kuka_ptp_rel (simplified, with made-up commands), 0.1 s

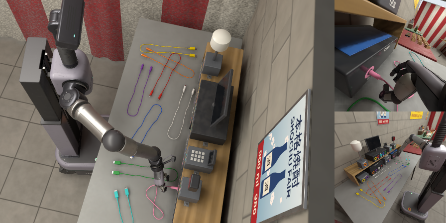R joints 113 47 13 90 54 52 -1, 512 -451 56, 48 -10 -87, -21 -98 0, 15, tips 14 20 90, 14 59 92, 4 37 64, -8 34 56. Torso joints 797. Base. Camera 385 -857 1816, 7 42 -91, 100 0 7

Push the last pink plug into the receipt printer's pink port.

PTP_REL {A1 6.78, A2 1.43, A3 -4.52, A4 5.73, A5 -2.48, A6 0.67, A7 -0.68}
